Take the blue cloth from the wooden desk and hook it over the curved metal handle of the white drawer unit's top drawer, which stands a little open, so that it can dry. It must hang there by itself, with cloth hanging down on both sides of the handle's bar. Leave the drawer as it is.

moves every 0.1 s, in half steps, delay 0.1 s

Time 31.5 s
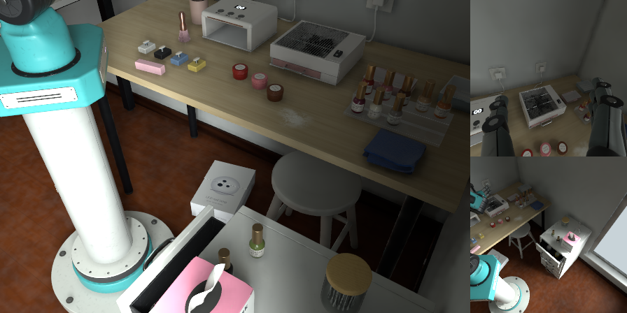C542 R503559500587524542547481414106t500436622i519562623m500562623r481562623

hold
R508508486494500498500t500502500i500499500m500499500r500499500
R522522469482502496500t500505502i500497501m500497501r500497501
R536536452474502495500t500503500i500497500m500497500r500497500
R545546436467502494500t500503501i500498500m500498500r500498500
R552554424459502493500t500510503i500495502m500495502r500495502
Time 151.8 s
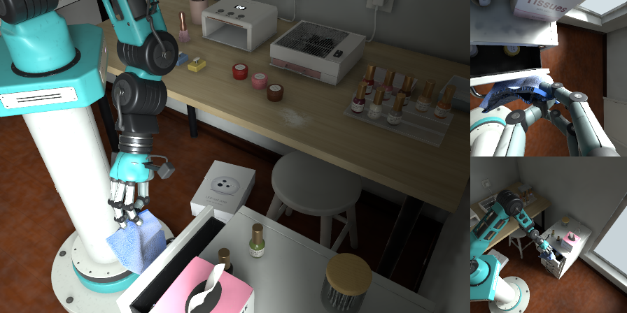C542 R450642367488580442449445434000t500501619i519495620m500515626r481491617

R511502493503506502500
R513502493503508502500
R512500491503508502500
R512502491503506502500
R511502493503506502500
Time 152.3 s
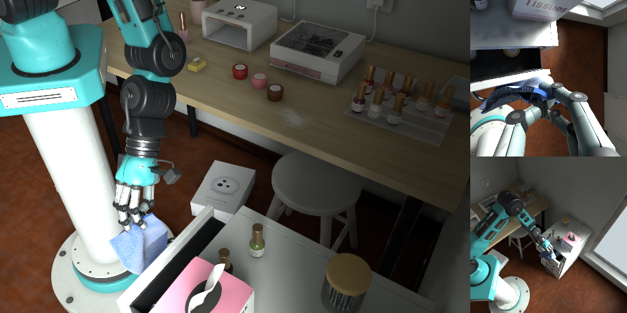C542 R453643365483581445447445435000t500501619i519495620m500515626r481491617

R511502493503506502500
R512502491503506502500
hold
R501500498503502500500
hold
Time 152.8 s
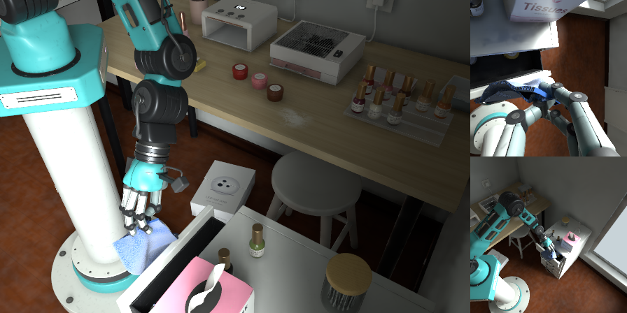C542 R455643363479583448445446437000t500501619i519495620m500515626r481491617

hold
hold
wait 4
R497504500497496500500
R493510502494492498500
R490512503494492498500
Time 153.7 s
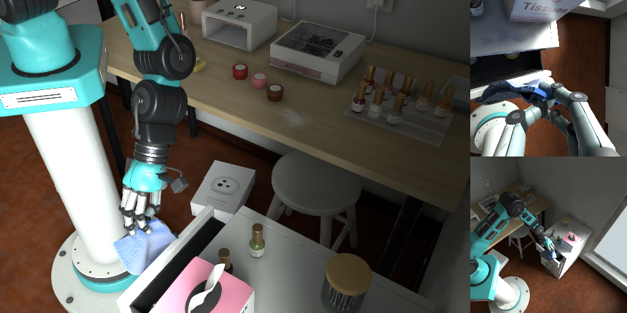C542 R455643363479583448445446436000t500501619i519495620m500515626r481491617

R490512503494492498500
R491512505495490496500
R489510507495490496500
R488508509495492496500
R490506510495492496500
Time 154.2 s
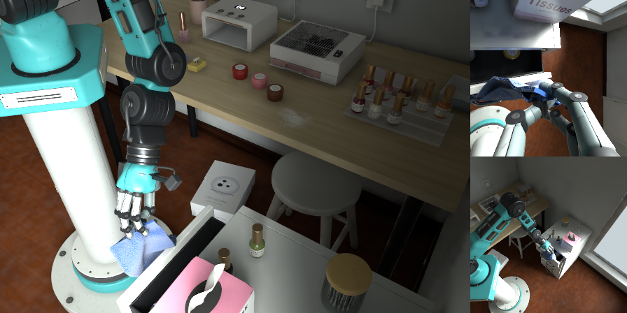C542 R452647364487580441450444435000t500501619i519495620m500515626r481491617

R490506510495492496500
R491506508495492496500
R495504503
hold
R500500500
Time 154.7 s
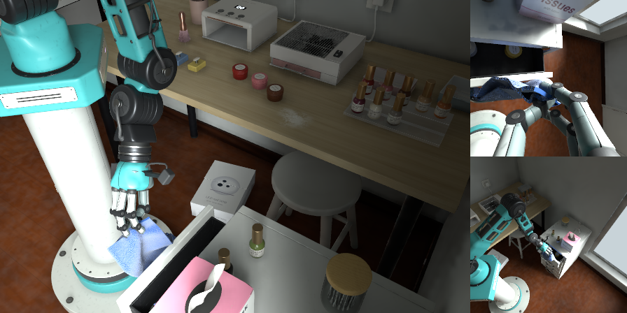C542 R450648366493578438452442434000t500501619i519496620m500515626r481491617

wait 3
R502500507499500502500
R504500511
R504500514
R504500514499500502500
R506498515
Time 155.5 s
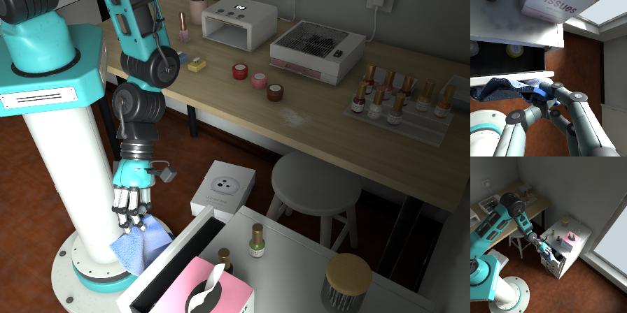C542 R451648368492577437453442434000t500501619i519496620m500515626r481491617

R506498515500500503500
R504500514
R504500514
R504500514499500502500
R504498511
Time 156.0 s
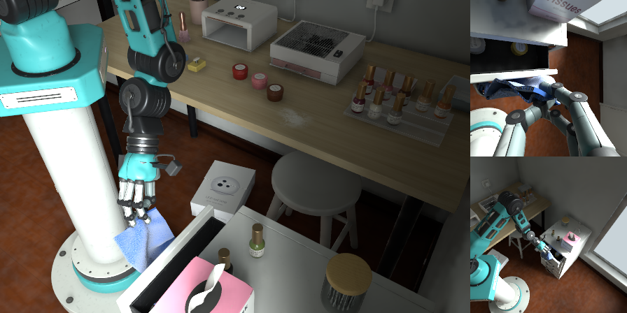C542 R452648372491577437454441434000t500501619i519496620m500515626r481491617

R502500507
R502500504
hold
hold
hold
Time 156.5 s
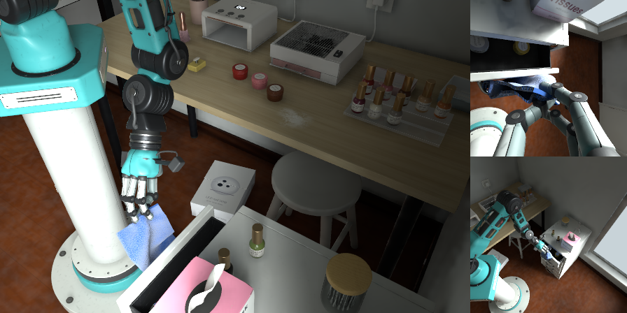C542 R453648374490577437454440435000t500501619i519496620m500515626r481491617

hold
R505498504500502503500
R508496509499502504500
R511496511499500504500
R511498511499502504500
R511498511499502504500
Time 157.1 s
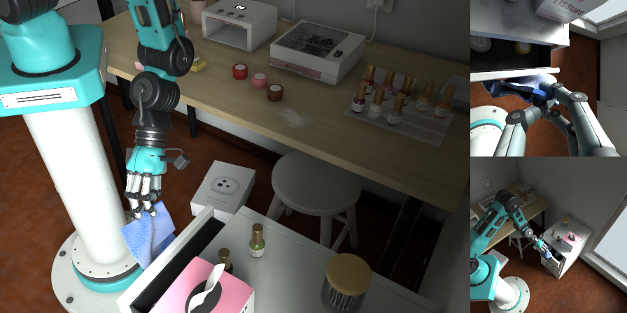C542 R455647376487576436455438435000t500501619i519496620m500515626r481491617

R510496510499502504500
R511496511498502503500
R510496510498500503500
R505498507
hold
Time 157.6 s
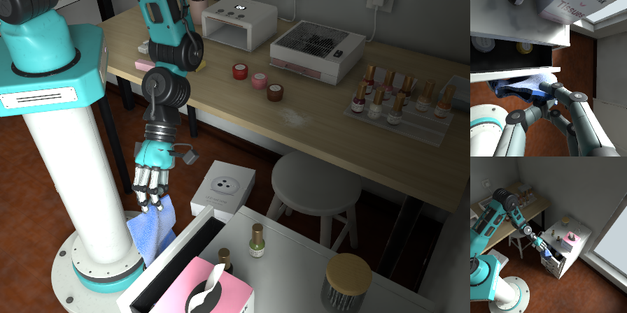C542 R457646379484575436456436437000t500501619i519496620m500515626r481491617

hold
R498508499
R497516498501500498500
R497516498
R497516498501500498500
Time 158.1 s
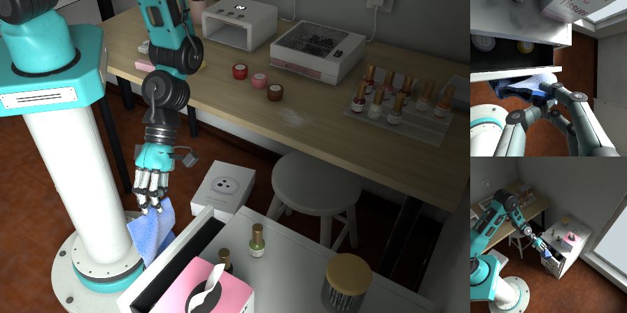C542 R457648379484575436456437436000t500501619i519496620m500515626r481491617

R497518498
R497518498500500497500
R497516498
R497514498501500498500
R498510499
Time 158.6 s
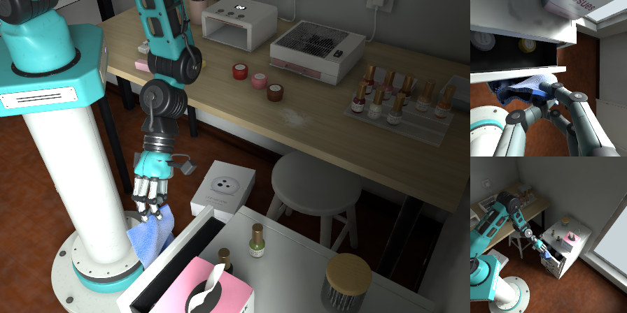C542 R456653378485575436455437436000t500501619i519496620m500515626r481491617

hold
hold
hold
R500506503
R501516506501498498500
R501520506
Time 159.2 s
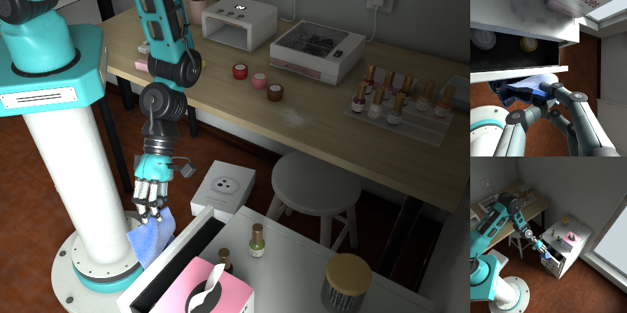C542 R456655378486576437455438436000t500501619i519496620m500515626r481491617

R501518506
R501518506498500499500
R502518504
hold
hold
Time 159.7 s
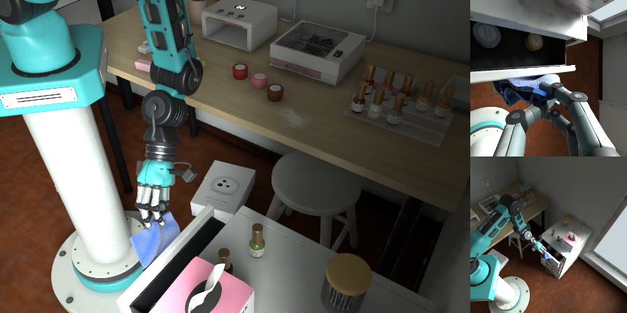C542 R456660380487576436455438436000t500501619i519496620m500515626r481491617

R499500502
hold
hold
hold
R503506502
R505512504
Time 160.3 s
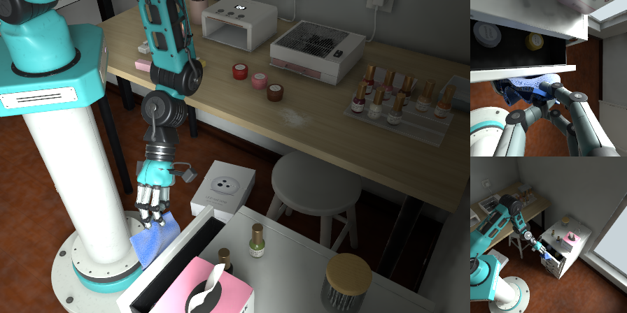C542 R456660380487576436455438436000t500501619i519496620m500515626r481491617

R506514505
R505516507
R505516507
R503514505
R503514505
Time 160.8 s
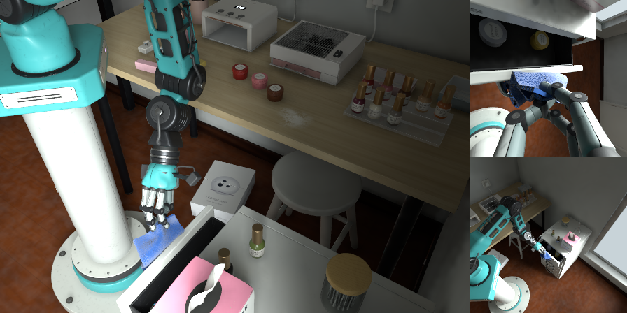C542 R458664382487576436455438436000t500501619i519496620m500515626r481491617

R503514505502498501500
R503508502
R502502501500500500500
hold
hold
